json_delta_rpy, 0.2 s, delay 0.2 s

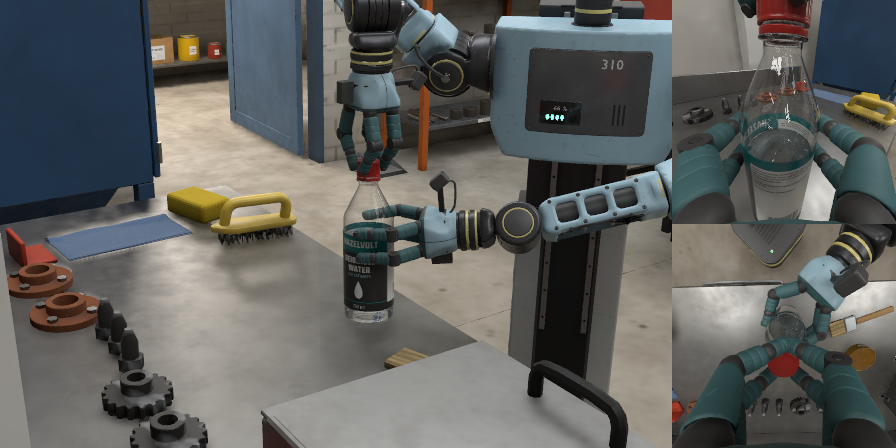R 427 -307 1124, 1 0 -100, 72 69 0, 0, tips 20 0 126, 19 7 130, -19 13 130, -19 -14 131. L 427 -308 1011, 7 -99 -11, -100 -7 0, 63, tips 19 36 130, 19 -43 131, -19 -45 132, -19 34 131. Camera 1670 -53 1497, -91 -22 -35, -24 97 0

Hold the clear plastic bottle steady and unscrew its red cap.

{"right": {"thumb": {"thumb_x": -0.7, "thumb_y": -19.8, "thumb_z": 11.1}, "index": {"index_x": 0.0, "index_y": 24.6, "index_z": 18.2}, "middle": {"middle_x": 0.0, "middle_y": 25.4, "middle_z": 15.4}, "ring": {"ring_x": 0.0, "ring_y": -25.1, "ring_z": 16.3}}, "left": {"grip": 0.43}}
